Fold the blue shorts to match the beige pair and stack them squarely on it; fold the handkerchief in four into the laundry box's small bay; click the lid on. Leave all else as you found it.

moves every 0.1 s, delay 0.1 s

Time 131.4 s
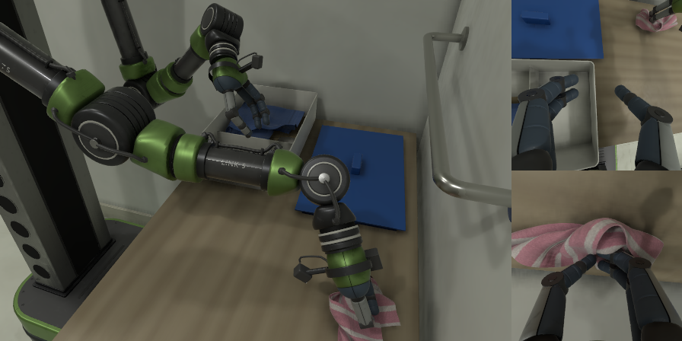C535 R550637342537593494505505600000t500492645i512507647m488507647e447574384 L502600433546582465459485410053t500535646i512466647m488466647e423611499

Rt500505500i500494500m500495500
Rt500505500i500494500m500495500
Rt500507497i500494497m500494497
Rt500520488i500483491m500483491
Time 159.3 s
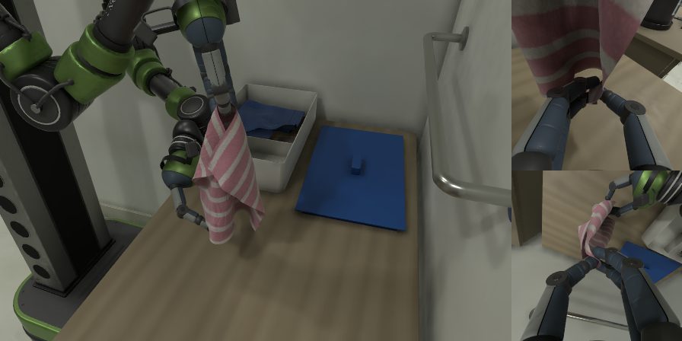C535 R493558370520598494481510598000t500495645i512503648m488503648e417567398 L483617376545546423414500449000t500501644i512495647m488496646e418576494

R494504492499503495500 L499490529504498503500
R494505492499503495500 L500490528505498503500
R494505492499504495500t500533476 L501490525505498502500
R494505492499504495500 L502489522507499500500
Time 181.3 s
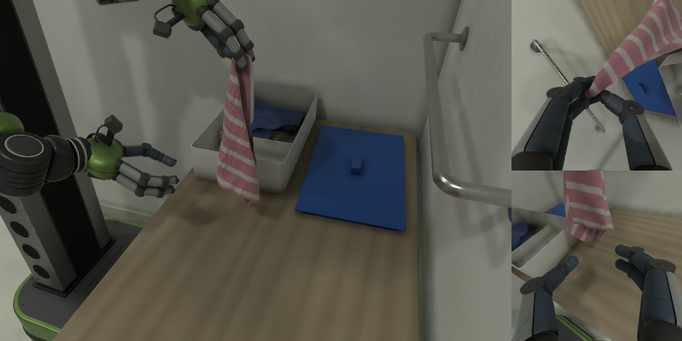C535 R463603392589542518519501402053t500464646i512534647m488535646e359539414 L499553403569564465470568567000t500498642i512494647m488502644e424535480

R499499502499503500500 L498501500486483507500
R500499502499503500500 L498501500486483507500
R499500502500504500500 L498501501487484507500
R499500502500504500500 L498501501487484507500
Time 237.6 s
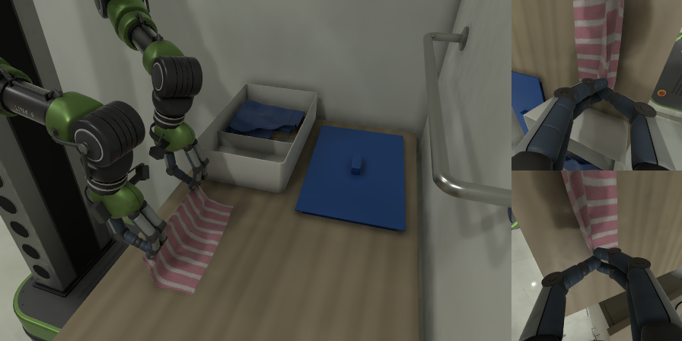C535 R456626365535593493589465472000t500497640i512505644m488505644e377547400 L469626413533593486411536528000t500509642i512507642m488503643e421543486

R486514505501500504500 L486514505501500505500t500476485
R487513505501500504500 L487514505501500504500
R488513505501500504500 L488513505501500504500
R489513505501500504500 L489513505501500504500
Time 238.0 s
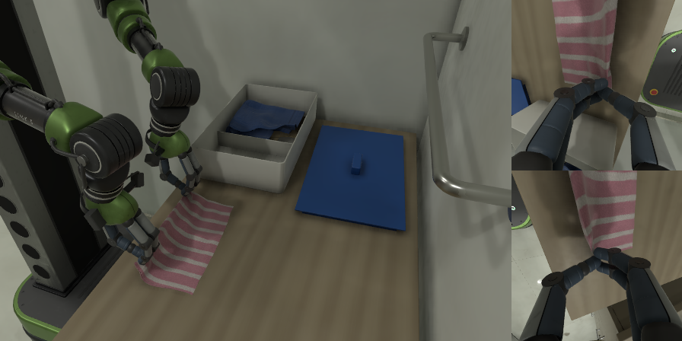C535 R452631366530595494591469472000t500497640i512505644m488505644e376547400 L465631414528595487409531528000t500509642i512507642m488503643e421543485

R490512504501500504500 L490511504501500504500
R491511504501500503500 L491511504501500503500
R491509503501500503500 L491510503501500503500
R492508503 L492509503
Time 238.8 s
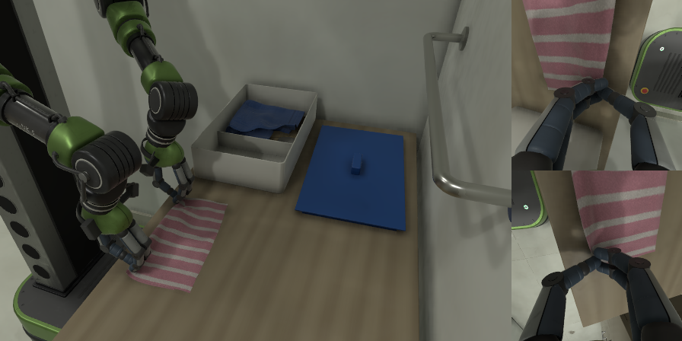C535 R447637368524597496593476471000t500497640i512505644m488505644e377547400 L460637416523597489407525529000t500509642i512507642m488503643e422543484

L499500501
hold
R499499501
R499495501499500499500 L498495501500500499500
R498490501499500498500 L498490501499500498500
R497485501498500496500 L496484502499500496500
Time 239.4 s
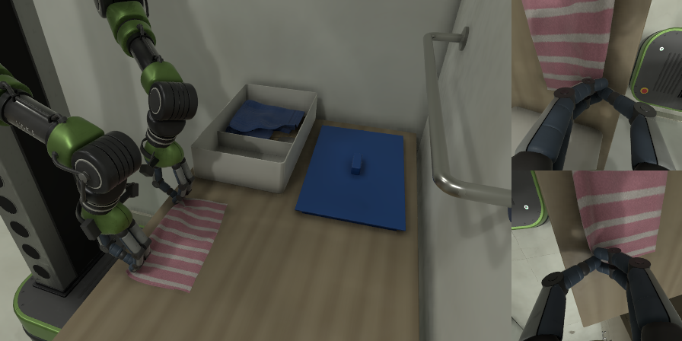C535 R447637368525597496592475471000t500497640i512505644m488505644e376547401 L459637416523597489408525528000t500509642i512507642m488503643e421543485

R495481502498500495500 L496480502498500495500
R495477502497500493500 L495477502498500493500
R495474503497500492500 L495474502497500493500
R496472502497500491500 L495472503497500492500
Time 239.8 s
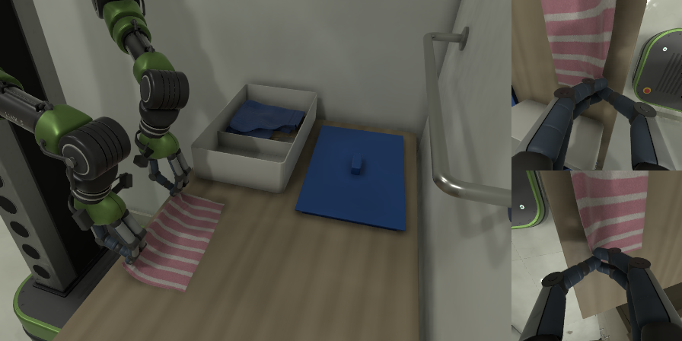C535 R446630368531595493591468472000t500497640i512505644m488505644e369547404 L458630416529595487409532528000t500509642i512507642m488503643e417545491

R496470502497500491500 L496470502497500491500
R496469502497500491500 L497469502497500490500
R496469502497500491500 L497469502497500490500
R497470502497500491500 L497470502497500491500
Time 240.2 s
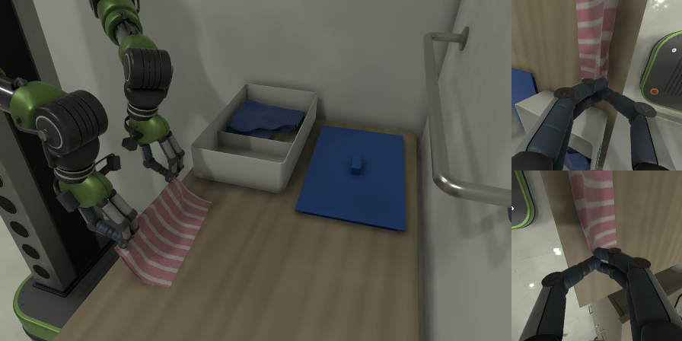C535 R444619369541591490587458473000t500497640i512505644m488505644e360546409 L457619417539591484413542527000t500509642i512507642m488503643e412546498

R497472501497500491500 L497472501497500491500
R498474501497500491500 L497475501497500492500
R498477501497500492500 L498477501498500492500
R498480501498500493500 L498480502498500493500
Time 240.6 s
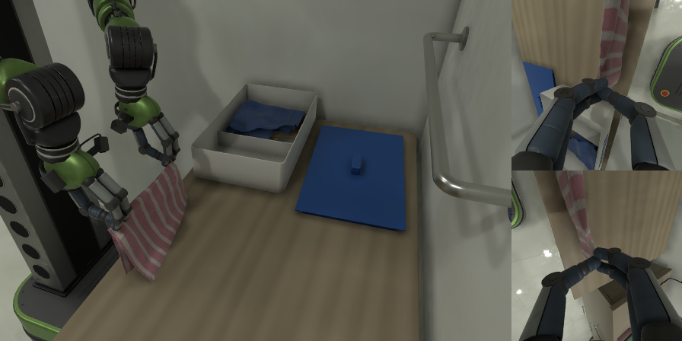C535 R444610369551585488582448475000t500497640i512505644m488505644e354544413 L457610417548585481418552525000t500509642i512507642m488503643e410547502

R498484501498500495500 L499484501498500495500
R499490501 L499490501499500497500
hold
hold
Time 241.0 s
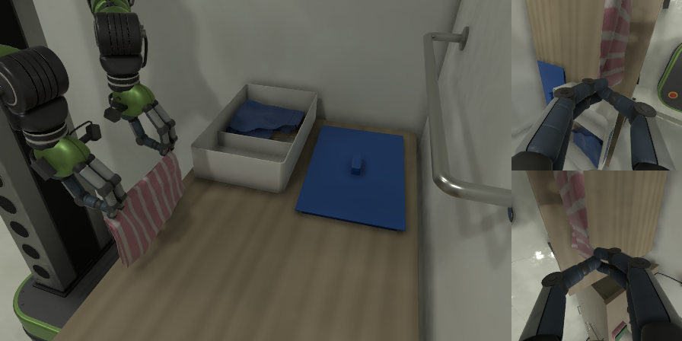C535 R444605369555582486579443476000t500497640i512505644m488505644e351544414 L457605417553582480421557524000t500509642i512507642m488503643e409547504

hold
hold
hold
hold
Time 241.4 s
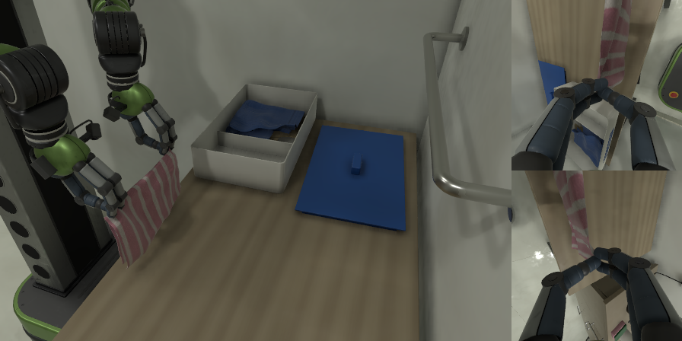C535 R444605369555582486579443476000t500497640i512505644m488505644e351544414 L457605417553582480421557524000t500509642i512507642m488503643e409547504

hold
hold
hold
hold
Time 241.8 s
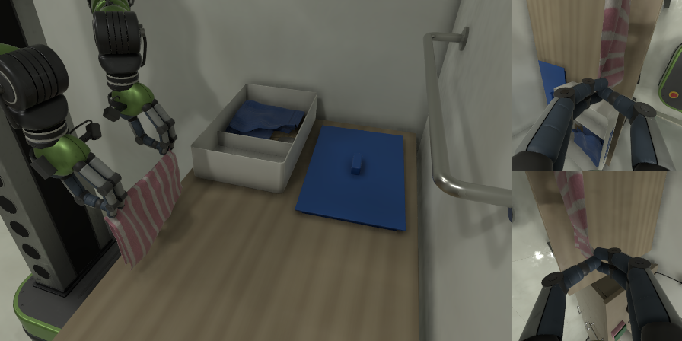C535 R444605369555582486579443476000t500497640i512505644m488505644e351544414 L457605417553582480421557524000t500509642i512507642m488503643e409547504

hold
hold
hold
hold
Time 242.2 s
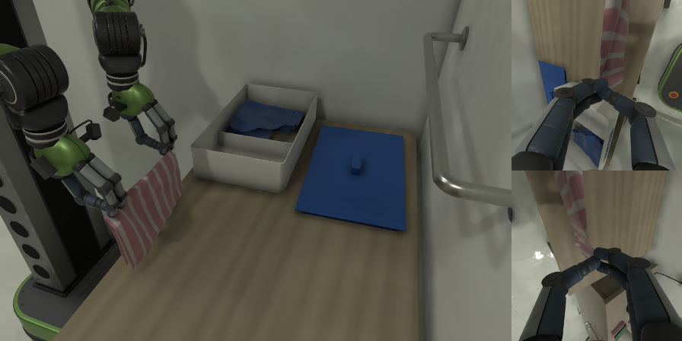C535 R444605369555582486579443476000t500497640i512505644m488505644e351544414 L457605417553582480421557524000t500509642i512507642m488503643e409547504

hold
hold
R501501500 L502501500
R503503499 L506503498
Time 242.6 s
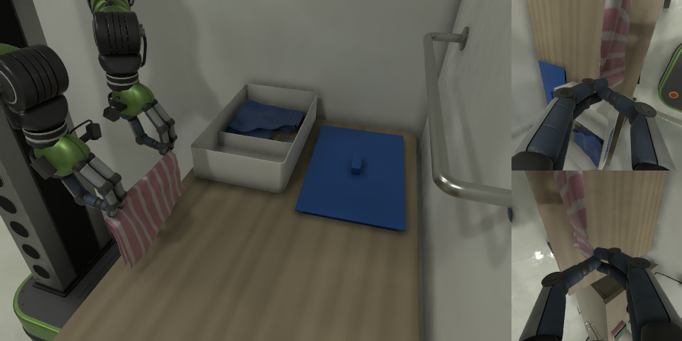C535 R444605369555582486579443476000t500497640i512505644m488505644e351544414 L457605417553582480421557524000t500509642i512507642m488503643e409547504

R505505499 L509505497500500501500
R507506498501499501500 L510506497
R508507498 L511507497
R509507497501500502500 L512507496501500501500
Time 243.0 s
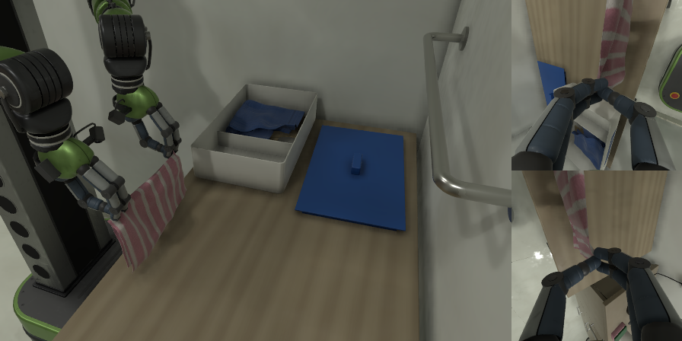C535 R446607368555583487579444476000t500497640i512505644m488505644e354545412 L460606416552583480421556524000t500509642i512507642m488503643e410547501

R510508497 L513508496501500502500
R511508497 L514509496
R513510496501500501500 L515510495500500502500
R514510496501500502500 L515511496
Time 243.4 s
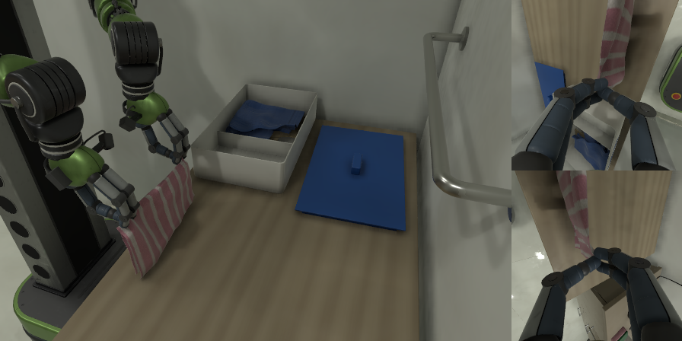C535 R450610367553584487580445475000t500497640i512505644m488505644e359546410 L465610414551584481420554525000t500509642i512507642m488503643e413546497

R516511495 L516512495501500501500
R516512495500500502500 L516512495501500502500
R517513495500500502500 L516513495501500502500
R516514495501500502500 L516513495501500502500
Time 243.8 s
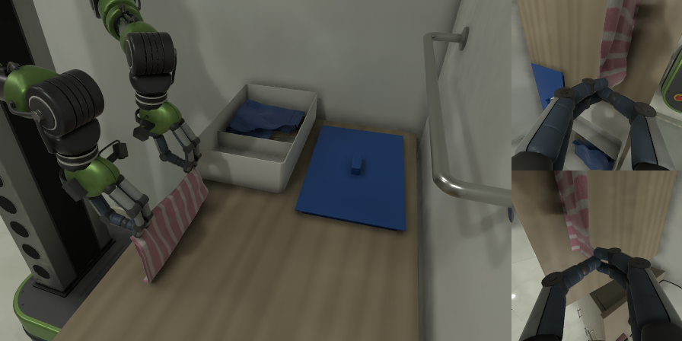C535 R455614365551585488581448475000t500497640i512505644m488505644e366547406 L470614412549585481419552525000t500509642i512507642m488503643e416545492

R516514495501500503500 L516514496501500502500
R516514495 L516514496501500503500
R516515496501499503500 L515515495
R515515496 L515515495500500503500
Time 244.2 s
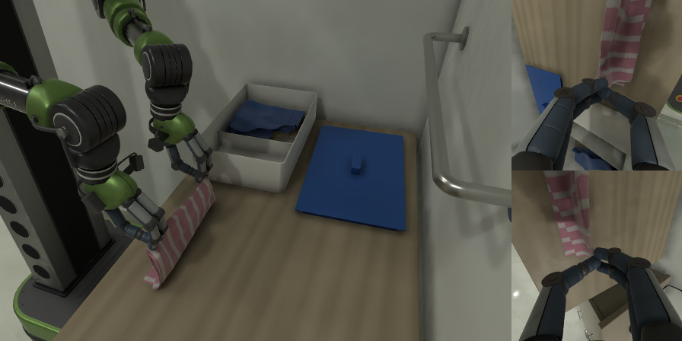C535 R461619363549587489583450474000t500497640i512505644m488505644e373547402 L476619411546587482417549526000t500509642i512507642m488503643e421544487

R515515496501500503500 L515515495
R515515496 L515515496501500502500
R514515496501500502500 L514515497501500502500
R513514496501500502500 L513515496501500502500
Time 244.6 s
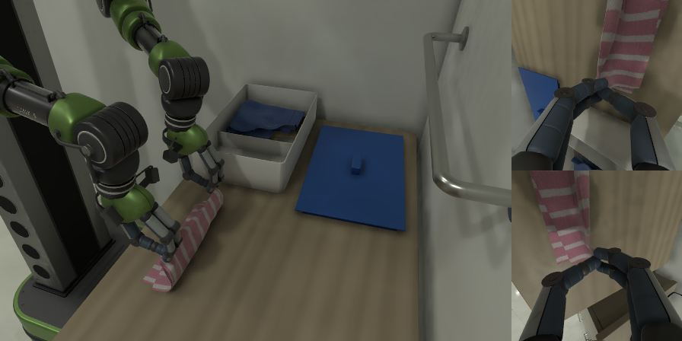C535 R467625362546588490584453474000t500497640i512505644m488505644e381546398 L482625409544588483416547526000t500509642i512507642m488503643e426541481

R512513496 L512514497501500502500
R511513497500500502500 L511514497
R510513498 L510513497500500502500
R509512498500500501500 L509512497
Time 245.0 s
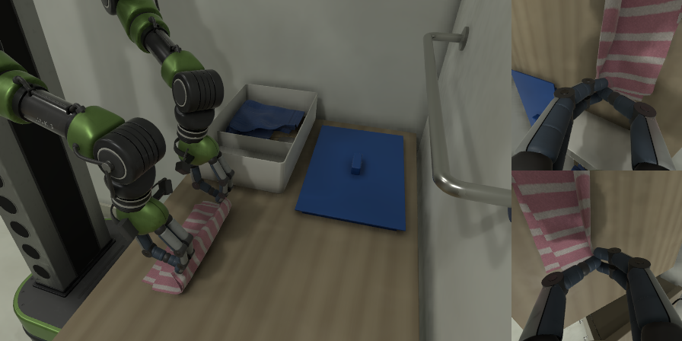C535 R471630360544589490586455474000t500497640i512505644m488505644e388545395 L486630407542589484415545527000t500509642i512507642m488503643e431538475

R508512498500500501500 L508511498
R507511498 L507511498500500501500
R506510498500500501500 L506510499
R504508499 L504509499501500501500
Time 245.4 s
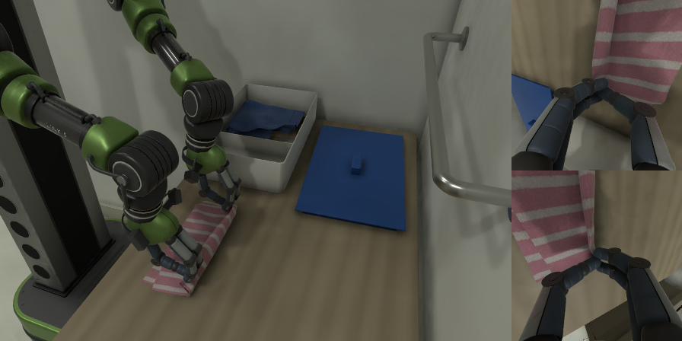C535 R474635359543590491586456474000t500497640i512505644m488505644e393544393 L489635406540590484414543526000t500509641i512507642m488503643e436535470

R503505500 L502505500
hold
hold
hold
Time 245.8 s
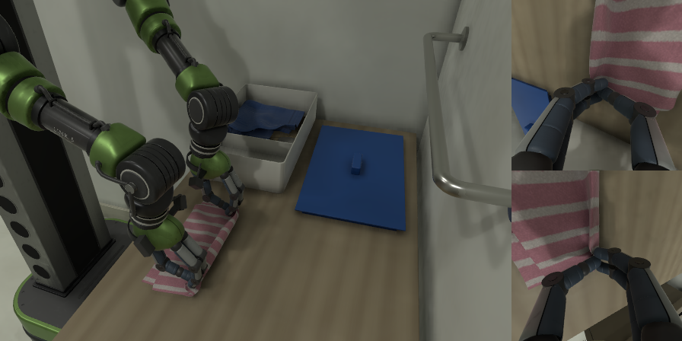C535 R475637359542590491586457474000t500497640i512505644m488505644e395544392 L490637406540591485414542527000t500509641i512507642m488503643e438533468

hold
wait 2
L500499502
hold
hold
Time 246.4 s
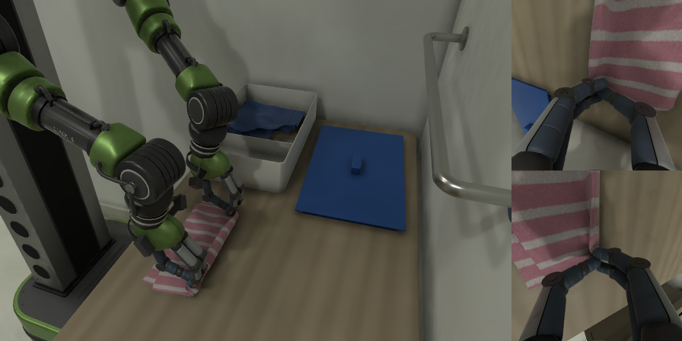C535 R475637359542590491586457474000t500497640i512505644m488505644e395544392 L490637406540590484414543527000t500509641i512507642m488503643e438533468

L499499501
hold
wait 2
Re500504500 L499498501e498507504
R499498501e498510501 Le495515507
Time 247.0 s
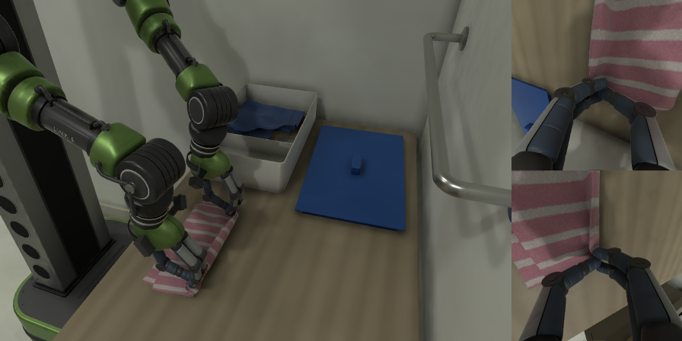C535 R475637359542590491586457474000t500497640i512505644m488505644e395544392 L490637406540590484414543527000t500509641i512507642m488503643e438534468

R499498501e495518501 Le493523511
Re494521503 Le493527511
Re495523502 Le493528511
R500499500500500500500e496522502 Le494527509
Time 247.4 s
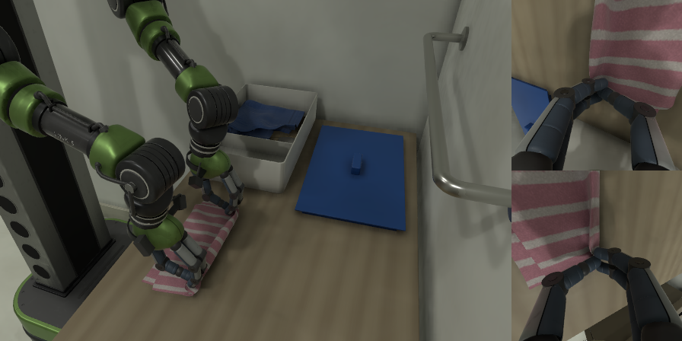C535 R475637359542590491586457474000t500497640i512505644m488505644e392551393 L490637406540591484414542527000t500509641i512507642m488503643e435542472

Re497520501 L500500501e495524507
R499500501e498516501 Le497519505
R499500501e499510500
hold
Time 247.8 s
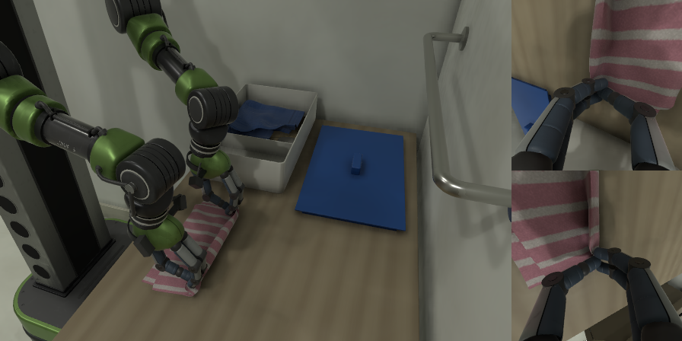C535 R475637359542590491586457474000t500497640i512505644m488505644e391557394 L490637406540591484414542527000t500509641i512507642m488503643e433550475

hold
hold
R501500500501500503500 L500500500500500502500
R502500500502500505500 L501500500501500503500
R503500500503500508500 L502500500501500505500
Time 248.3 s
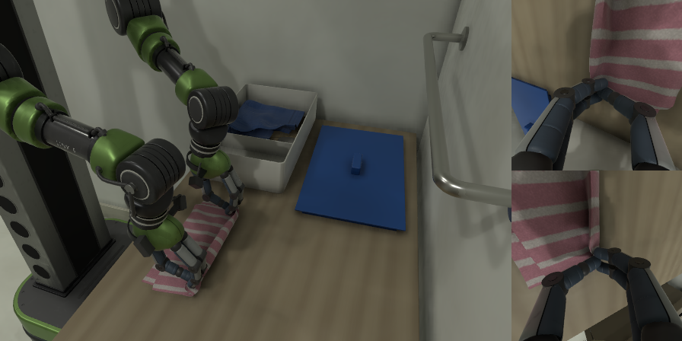C535 R475637359540591491587459473000t500497640i512505644m488505644e393557393 L490637406539591485413541527000t500509641i512507642m488503643e434549474

R503501500503500509500 L503501500502500506500
R504501499503500510500 L503501500502500507500
R504501499503500510500 L502501500502500507500
R504501499503500510500 L502501500502500507500
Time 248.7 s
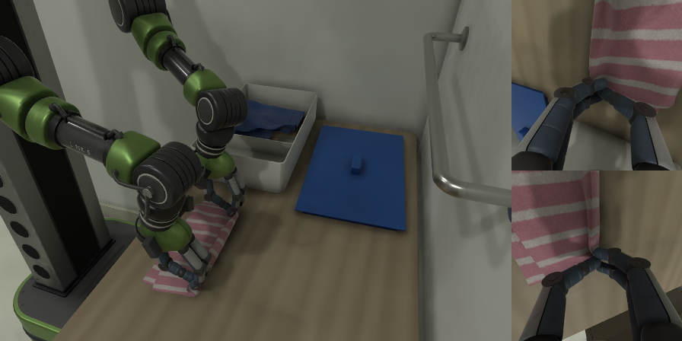C535 R477638359530595495591469472000t500497640i512505644m488505644e401554390 L491637406532594486410534528000t500509641i512507642m488503643e438546470

R503500500504500510500 L502501500502500507500
R503501500504500511500 L502501500502500506500
R504501499503500510500 L503501500502501506500
R504501499503500509500 L503501500502500506500
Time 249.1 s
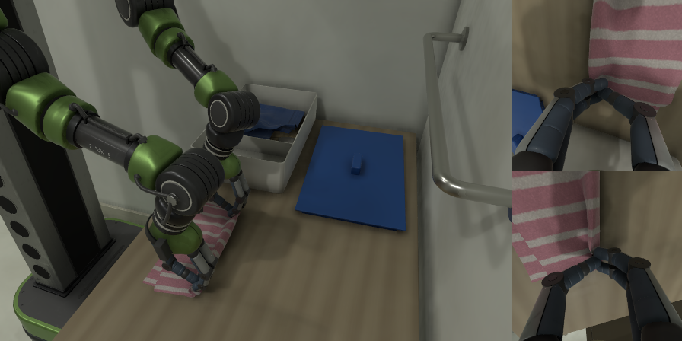C535 R478638358518598499594482471000t500497640i512504644m488505644e411549386 L492638406524596489408527528000t500509641i512507642m488503643e444541465

R503500500502500508500 L502500500502500505500
L500499501501500503500
L499499501
hold
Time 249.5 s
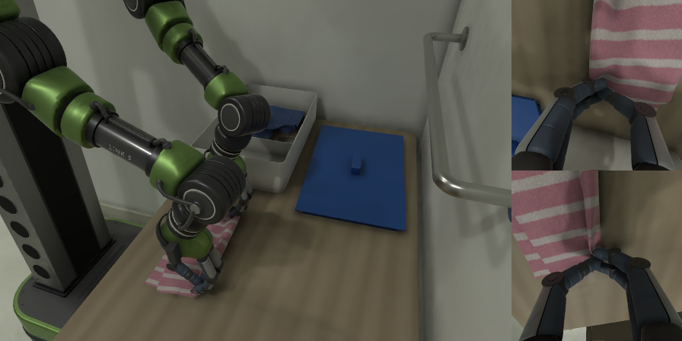C535 R479639358509600501595491471000t500497640i512504644m488505644e417546383 L493639405519598490407521529000t500509641i512507642m488503643e448537462

hold
hold
Rt500521487i500481490
Rt500512493i500489494m500489494
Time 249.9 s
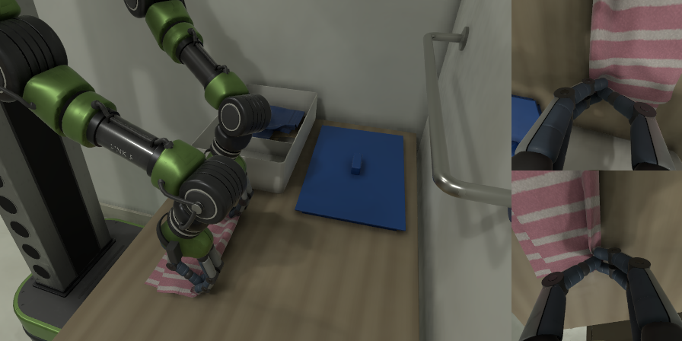C535 R479639358509600501595491471000t500497640i512505644m488505644e417546383 L493639405519598490407521529000t500509641i512507642m488503643e448537462

Rt500494501i500506500m500505500
Rt500480505i500517503m500517503
Rt500477506i500519503m500519503
hold
Ri500507501m500506501
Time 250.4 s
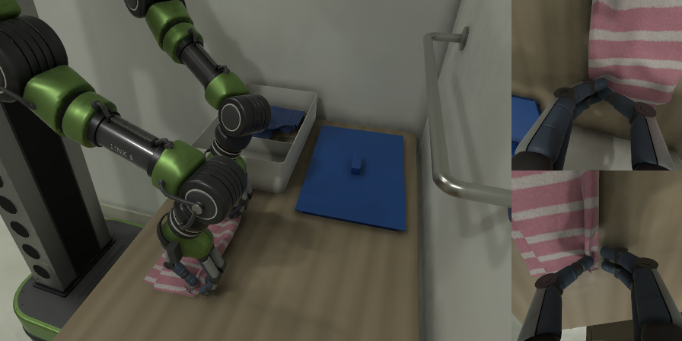C535 R479638358510600501595491471022t500481644i512519646m488520646e417546383 L493639405519598490407521529000t500509641i512507642m488503643e448537462

Rt500493501i500502500
hold
R498501501
R498500501t500495501
R498495500500501499500
R498489500500501498500
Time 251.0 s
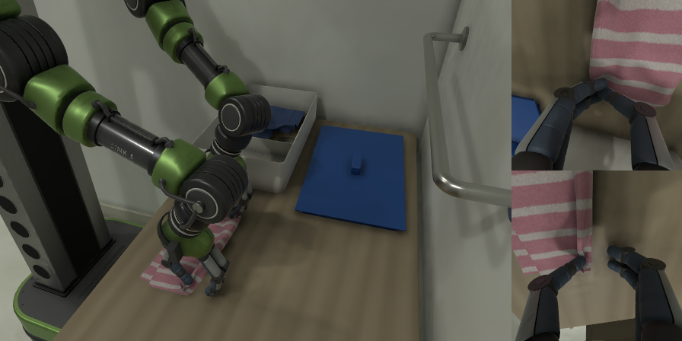C535 R479638358509600501595491471031t500475645i512523646m488523647e417546384 L493639405519598490407521529000t500509641i512507642m488503643e448537462

R499485500500502497500t500498501
R499485500500503497500t500502500
R498489500501509498500t500503500
R498491500502514499500t500503499
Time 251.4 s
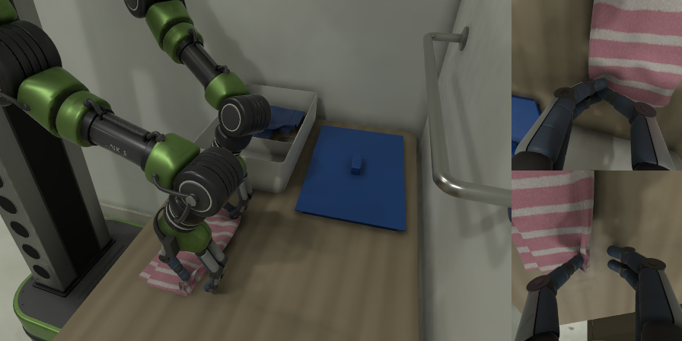C535 R479634358512599501594488468033t500473646i512523646m488523647e413548385 L493639405519598490407521529000t500509641i512507642m488503643e448537462

R497493501503518499500
R495494502504520499500
R493495502504522499500
R492495502505523499500
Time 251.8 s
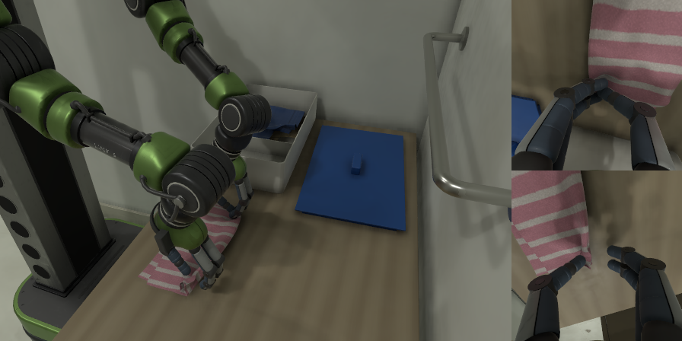C535 R478632358514599501585489448031t500475645i512523646m488523647e410550384 L493639405519598490407521529000t500509641i512507642m488503643e448537462

R492495503505523499500
R491496503505523499500
R491497503505523499500
R490498503505524499500
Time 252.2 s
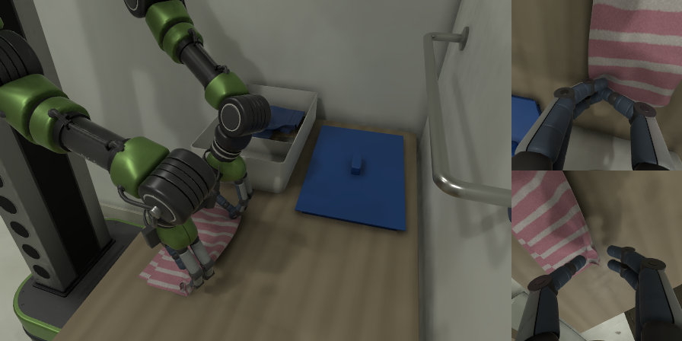C535 R475630358515599503567492426031t500475645i512523646m488523647e404552384 L493639405519598490407521529000t500509641i512507642m488503643e448537462

R491498503505524500500
R491498503506524501500
R492498502507523501500
R492500502508522502500
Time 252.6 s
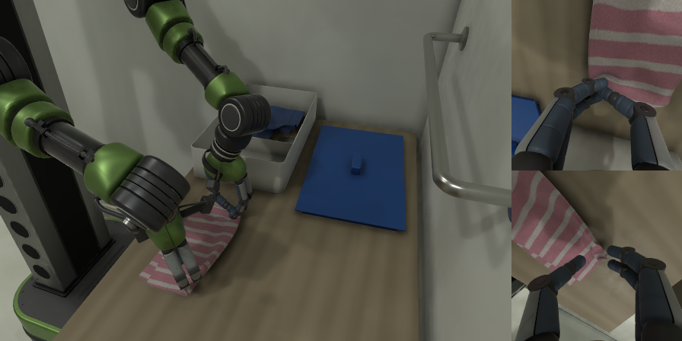C535 R472630359516599505543498410031t500475645i512523646m488523647e399554385 L493639405519598490407521529000t500509641i512507642m488503643e448537462

R493500502508522502500
R493500502508522503500
R492500503508521503500
R492500503508520503500
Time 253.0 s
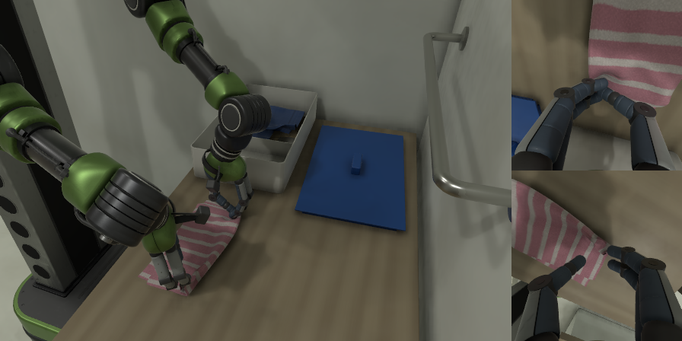C535 R470630359515598511517508402031t500475645i512523646m488523647e396555385 L493639405519598490407521529000t500509641i512507642m488503643e448537462

R493500503507519502500
R493500503507519502500
R493501502507518502500
R494501502507518502500
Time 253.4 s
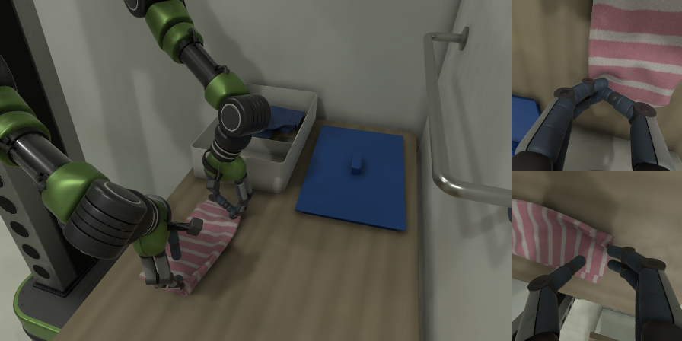C535 R467630360515598516493517402031t500475645i512523646m488523647e392556386 L493639405519598490407521529000t500509641i512507642m488503643e448537462

R494501502506516502500
R495501503505515502500
hold
R498500502502505500500
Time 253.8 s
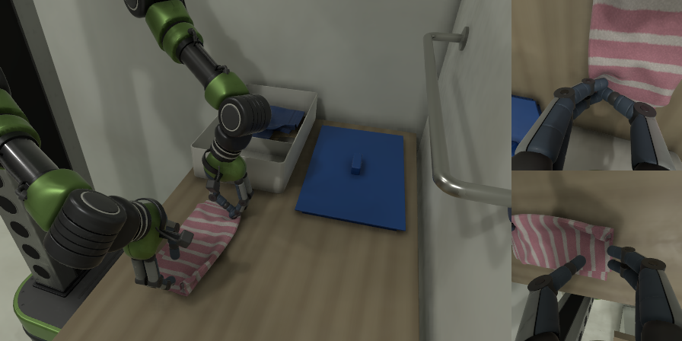C535 R465631361515597520474524406031t500475645i512523646m488523647e389557388 L493639405519598490407521529000t500509641i512507642m488503643e448537462

hold
hold
hold
R497500502498500500500
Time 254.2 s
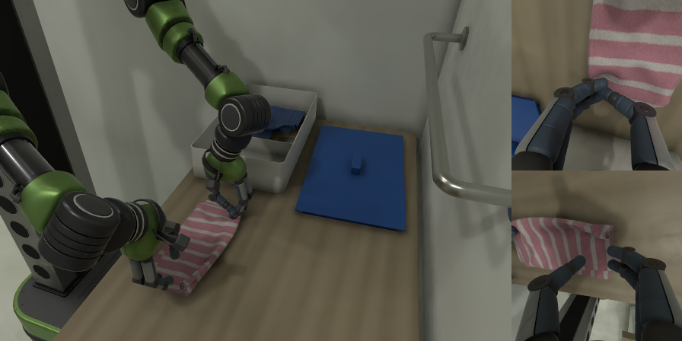C535 R465631361516596521472525407031t500475645i512523646m488523647e389557388 L493639405519598490407521529000t500509641i512507642m488503643e448537462

R494502504497500499500
R491503506496500499500
R491505506496500499500
R491506505496500499500
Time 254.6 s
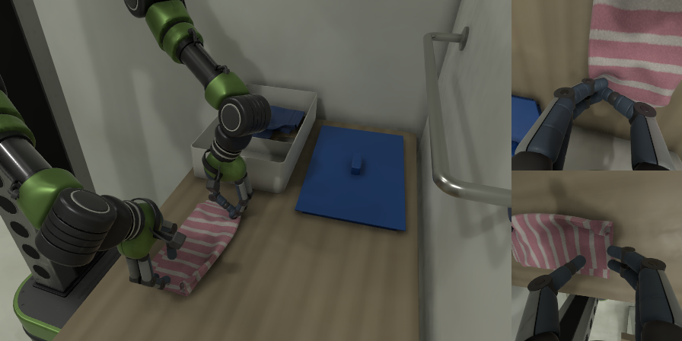C535 R463632362517597518472522407031t500475645i512523646m488523647e386558390 L493639405519598490407521529000t500509641i512507642m488503643e448537462

R492507505
R493507504
R495507503
hold
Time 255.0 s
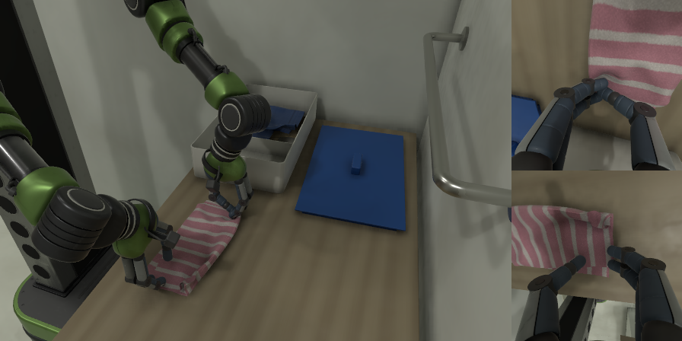C535 R461635363518597516472520406031t500475645i512523646m488523647e384558392 L493639405519598490407521529000t500509641i512507642m488503643e448537462

hold
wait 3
R499500501
R499501501
hold
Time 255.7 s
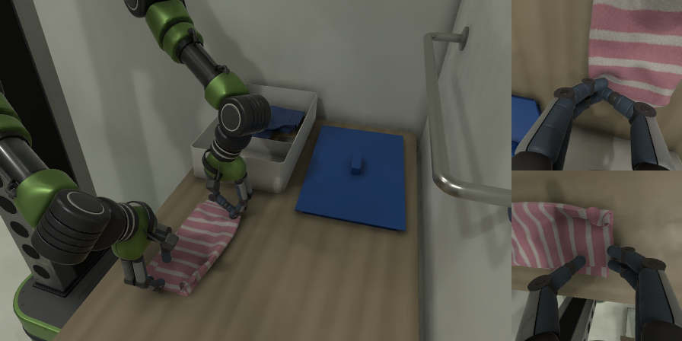C535 R460636363518597516472520406031t500475645i512523646m488523647e384558392 L493639405519598490407521529000t500509641i512507642m488503643e448537462

R500501501
R500501501
R500501501
R500501501
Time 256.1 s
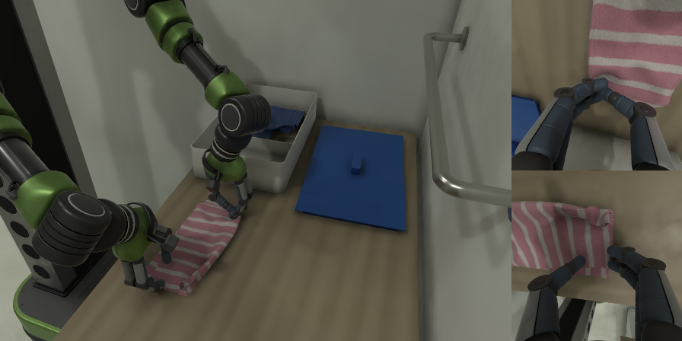C535 R460637363518597516472520406031t500475645i512523646m488523647e384558392 L493639405519598490407521529000t500509641i512507642m488503643e448537462

R500501501
R499501501
R499501501
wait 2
R497500502
